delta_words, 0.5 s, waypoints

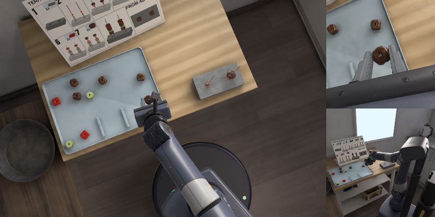R -61 937 143, -18 79 59, 96 0 29, 31. Base. Camera 1869, -1 99 12, 100 1 0

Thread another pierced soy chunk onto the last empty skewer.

R right 86 up 75 away 27 ccw 1 close 4 B500500500
